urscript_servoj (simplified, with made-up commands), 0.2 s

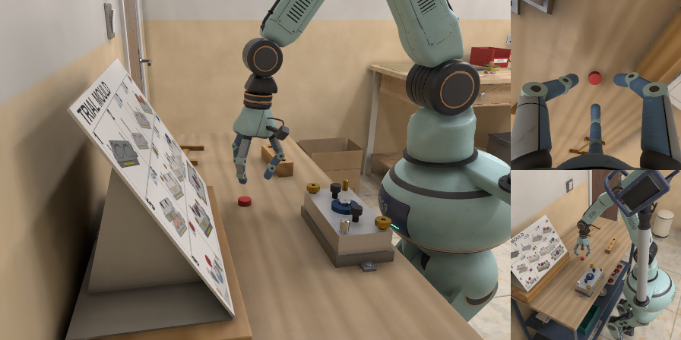R joints 0 15 121 1 30 3, 411 4 83, 9 1 -100, 99 -6 9, 60, tips 0 -37 146, 33 19 146, -33 19 146. Torso joints 270. Base. Camera 562 871 428, -17 -92 -36, -98 18 0
servoj([-0.0059, 0.2628, 2.1185, 0.0130, 0.5225, 0.0566])
rq_move(147)
set_thumb([0.000, -0.037, 0.146])
set_index([0.033, 0.019, 0.146])
set_middle([-0.033, 0.019, 0.146])
set_torso([0.270])
set_base([0.000, 0.000, 0.0000])

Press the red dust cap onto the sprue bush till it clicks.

servoj([0.0179, 0.3819, 2.0201, 0.0010, 0.5849, 0.0517])
